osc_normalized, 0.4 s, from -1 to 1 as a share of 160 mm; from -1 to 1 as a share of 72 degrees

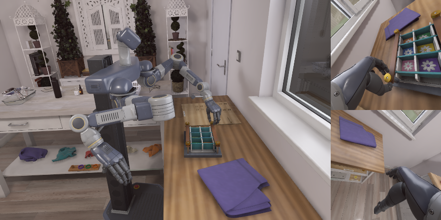R 140 -527 202, 0 0 -100, 96 -27 0, 96, tips 15 -12 123, 21 106 124, 4 106 125, -13 107 122, -28 104 102. L 512 161 96, 3 -2 -100, -64 77 -4, 31, tips 15 -24 124, 24 -70 125, 6 -70 125, -10 -41 65, -21 -39 59. Base. Camera 474 -1163 755, -18 90 -40, 98 18 -5

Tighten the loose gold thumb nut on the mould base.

[0.000, 0.003, 0.002, 0.000, 0.000, 0.000, -1.00, 0.000, 0.000, 0.000, 0.000, 0.000, 0.000, 0.000, 0.000, 0.000, 0.000, 0.000, 0.000, 0.000, 0.000, 0.000, 0.000, -0.001, -0.006, -0.001, 0.001, -0.013, 0.52, 0.000, -0.026, 0.000, 0.001, 0.021, 0.000, 0.000, 0.032, 0.000, 0.000, 0.006, 0.001, 0.000, 0.000, 0.000, 0.000, 0.000, 0.000]
